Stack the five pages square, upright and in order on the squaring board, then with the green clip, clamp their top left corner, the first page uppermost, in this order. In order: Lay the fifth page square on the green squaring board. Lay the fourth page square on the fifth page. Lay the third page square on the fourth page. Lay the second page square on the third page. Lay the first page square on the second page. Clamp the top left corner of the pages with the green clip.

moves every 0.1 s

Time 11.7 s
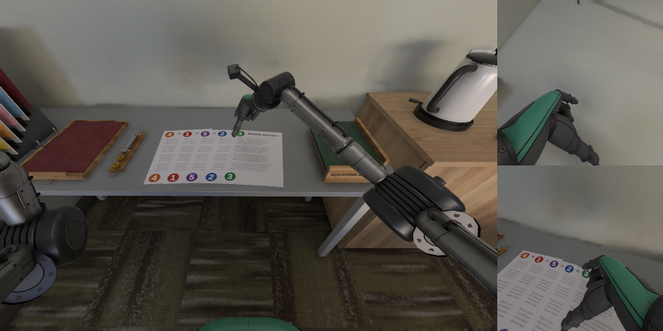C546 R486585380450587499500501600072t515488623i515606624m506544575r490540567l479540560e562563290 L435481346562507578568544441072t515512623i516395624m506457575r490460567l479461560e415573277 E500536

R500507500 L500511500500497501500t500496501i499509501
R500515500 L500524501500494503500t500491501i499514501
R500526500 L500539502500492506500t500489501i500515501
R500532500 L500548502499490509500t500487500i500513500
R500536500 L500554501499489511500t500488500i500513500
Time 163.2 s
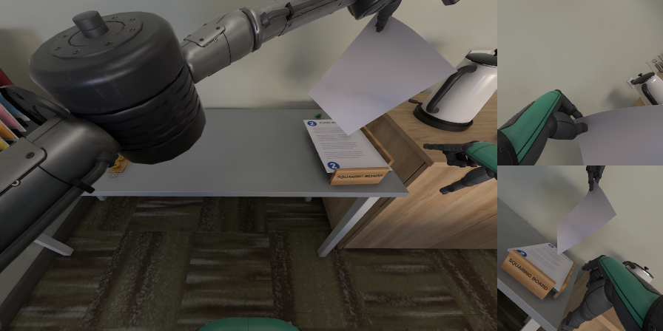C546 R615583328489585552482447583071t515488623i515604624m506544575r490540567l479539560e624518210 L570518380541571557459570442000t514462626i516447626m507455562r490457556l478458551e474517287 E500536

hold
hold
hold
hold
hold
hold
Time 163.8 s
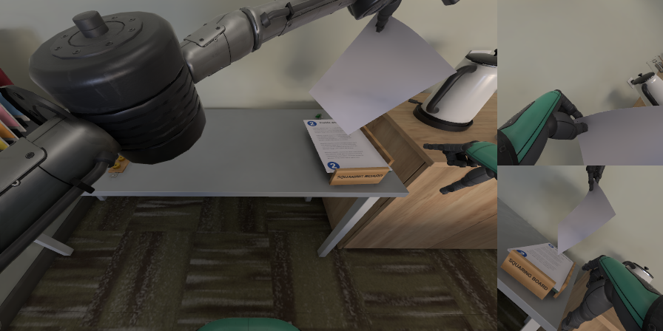C546 R615583328489585552482447583071t515488623i515604624m506544575r490540567l479539560e624518210 L570518380541571557459570442000t514462626i516447626m507455562r490457556l478458551e474517287 E500536

hold
hold
hold
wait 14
L499505495
L497512490
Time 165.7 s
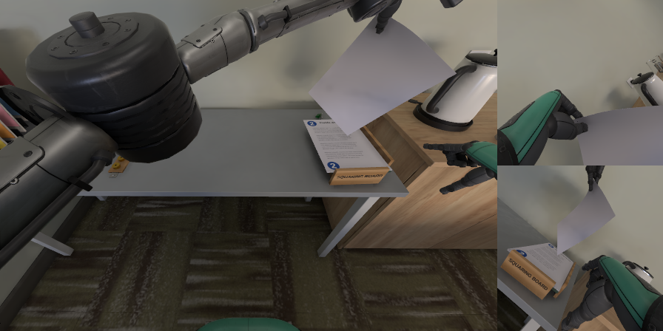C546 R615583328489585552482447583071t515488623i515604624m506544575r490540567l479539560e624518210 L570519378541571557459570442000t514462626i516447626m507455562r490457556l478458551e473517288 E500536

L494521482501499500500
L491527474501497500500
L488529465501495500500
L486528460500492499500e471513509
L485527456500491499500e479512507
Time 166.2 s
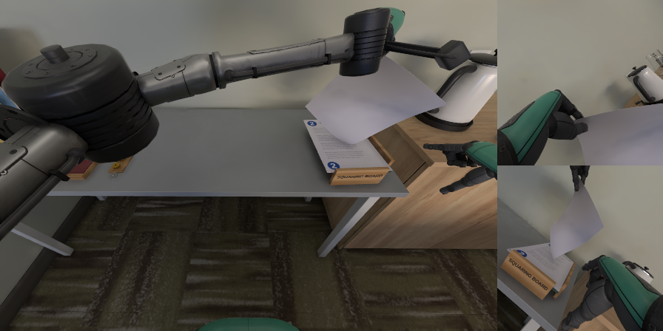C546 R615583328489585552482447583071t515488623i515604624m506544575r490540567l479539560e624518210 L565533363537570561465571440000t514462626i516447626m507455562r490457556l478458551e458524294 E500536

L485528455500490500500e485511504
L485529455500490500500e491512503
L486528457500490500500e496511501
L487532462501490500500e499513501
L489532471502491500500e504521500
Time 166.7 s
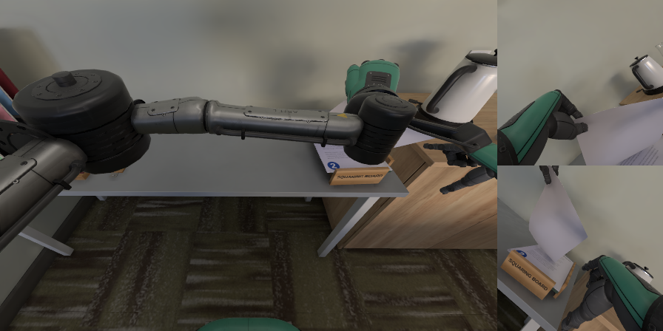C546 R615582328489585552482447583071t515488623i515604624m506544575r490540567l479539560e624517210 L558547342527568568476573436000t514462626i516447626m507455562r490457556l478458551e453529295 E500536

L493537489504493499500e505537498
L497539507506495498500e505547495
L500542519507496498500e505552491
L501544523508497497500e506555487
R499499501 L502543524509497497500e507551483
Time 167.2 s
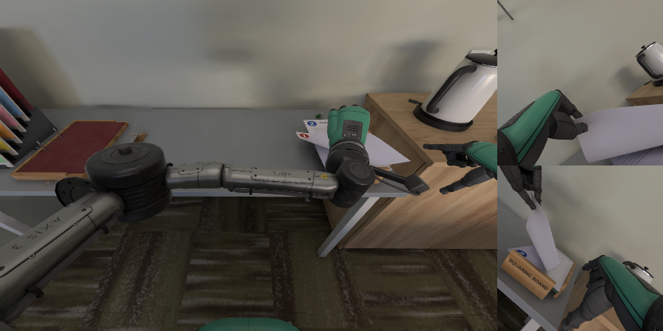C546 R615583328489585552482447583071t515488623i515604624m506544575r490540567l479539560e624518210 L556568347523559577483581443000t515462626i516447626m507455562r490457556l478458551e455553292 E500536

R497500503 L501543522510498497500e509544482
R490500512 L502542517512499496500e512538480
R482500522 L503542513513500496500e515535477
R474500534 L504540509513499496500e520531475
R469501541 L505538507512499496500e526522476
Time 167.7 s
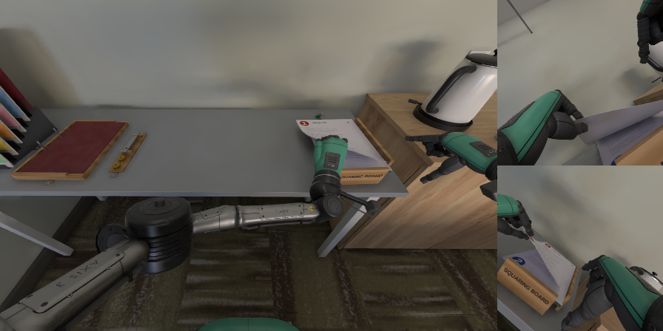C546 R607583339488585552481447583071t515488623i515604624m506544575r490540567l479539560e626522216 L558590355524540588489591461000t515462626i516447626m507455562r490457556l478458551e462572281 E500536

R470501538 L506533504510498497500e530515477
R477500530 L505527503507496498500e532509477
R487499517 L503517500504496499500e525504483
R495498507 L501508499
hold
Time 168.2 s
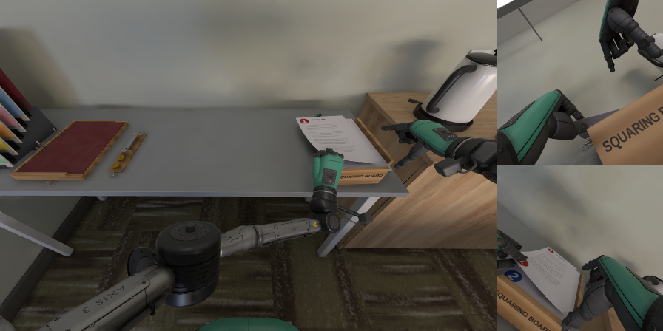C546 R598583350489585552481447583071t515488623i515604624m506544575r490540567l479539560e627530227 L559599356522532592493595469000t515462626i516447626m507455562r490457556l478458551e475577272 E500536

hold
hold
R500500500 L500500501
hold
hold
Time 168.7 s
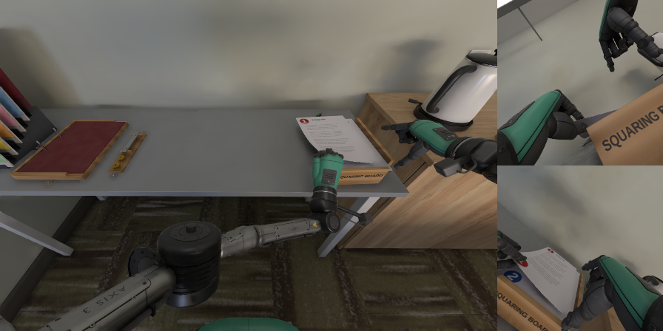C546 R598583350489585552481447583071t515488623i515604624m506544575r490540567l479539560e627530227 L560599356522532592493595469000t515462626i516447626m507455562r490457556l478458551e475576272 E500536

hold
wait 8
R499500502
R495501512 Lt501488496i502510496m500500502r499500501l500500501
R490503524 L500499500t501497498i500500499m500501505r500501504l501501504
R484506537 L500499500t501507499i499489501m500502508r500502508l501502507
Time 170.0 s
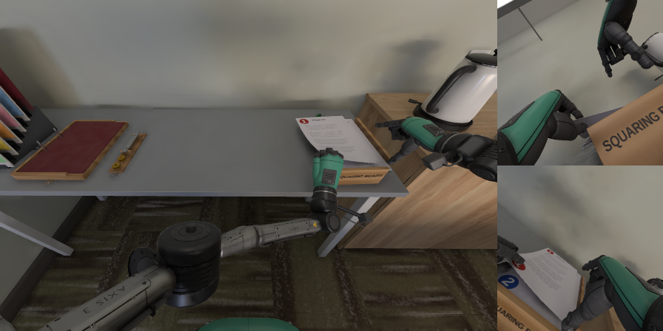C546 R596584356489585552481447583071t515488623i515604624m506544575r490540567l479539560e627534231 L560599356522532592493595469000t515461625i516446626m507456566r490458559l479459554e475576272 E500536

R481507546e490539541 L500498500t501510499i499489499m500500506r500501505l500501504
R479507550 Lt500510500i499490500m500500503
R481510547500500500500 L499498499m500500502r500500502l500500502
R486513534 L498498494m500500502r500501503l500500502
R492519519 L497498488m500500502
